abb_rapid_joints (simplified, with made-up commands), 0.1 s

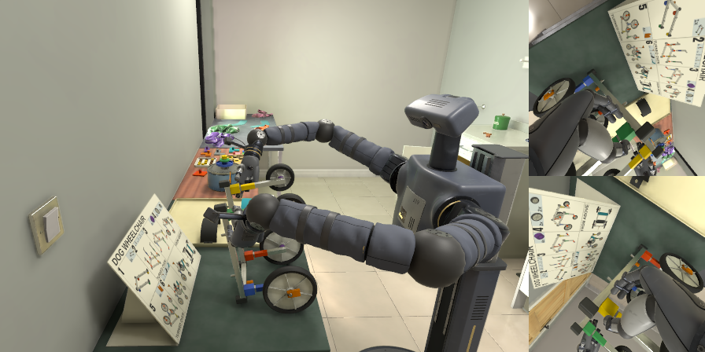R joints 115 44 -112 78 147 -53 117, 648 -120 1106, 23 97 -4, 11 -6 -99, 36, tips 15 21 125, 23 72 126, 6 72 125, -10 40 66, -21 39 60. L joints 111 45 -105 77 142 -56 119, 647 122 1108, 22 -97 -4, -11 -6 99, 37, tips 15 -21 124, 23 -72 125, 6 -73 125, -10 -40 66, -22 -39 60. Torso joints 615. Base. Camera 611 925 1523, -5 -94 -35, -100 5 1
T_ROB_R: MoveAbsJ [114.5,44.0,-112.0,78.1,147.1,-53.4,116.8], v10, fine, tool0;
T_ROB_R: g_MoveTo 36.0;
T_ROB_R: Set_thumb [15.0,21.4,124.6];
T_ROB_R: Set_index [23.2,72.4,125.5];
T_ROB_R: Set_middle [6.4,72.3,125.4];
T_ROB_R: Set_ring [-9.8,40.2,66.0];
T_ROB_R: Set_little [-21.0,38.7,59.9];
T_ROB_L: MoveAbsJ [110.6,44.8,-105.4,77.3,142.4,-56.3,118.9], v10, fine, tool0;
T_ROB_L: g_MoveTo 36.7;
T_ROB_L: Set_thumb [14.8,-21.0,124.3];
T_ROB_L: Set_index [23.2,-72.5,125.3];
T_ROB_L: Set_middle [5.9,-72.8,125.4];
T_ROB_L: Set_ring [-9.8,-40.4,66.2];
T_ROB_L: Set_little [-21.6,-38.7,59.7];
Set_torso [615.3];
Set_base [0.0,0.0,0.0];

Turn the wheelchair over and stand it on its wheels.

T_ROB_R: MoveAbsJ [108.2,41.2,-102.8,69.0,147.8,-67.6,126.8], v400, fine, tool0;
T_ROB_R: g_MoveTo 36.2;
T_ROB_R: Set_thumb [15.0,20.7,124.6];
T_ROB_R: Set_middle [6.4,72.3,125.5];
T_ROB_R: Set_ring [-9.9,40.5,65.5];
T_ROB_R: Set_little [-20.8,38.6,60.0];
T_ROB_L: MoveAbsJ [104.8,41.1,-96.6,67.6,143.8,-70.7,127.8], v400, fine, tool0;
T_ROB_L: g_MoveTo 36.6;
T_ROB_L: Set_thumb [14.7,-21.1,124.3];
T_ROB_L: Set_index [23.0,-72.9,125.5];
T_ROB_L: Set_middle [6.2,-73.4,125.3];
T_ROB_L: Set_ring [-9.9,-40.8,65.5];
T_ROB_L: Set_little [-21.4,-38.7,59.7];
Set_torso [613.1];
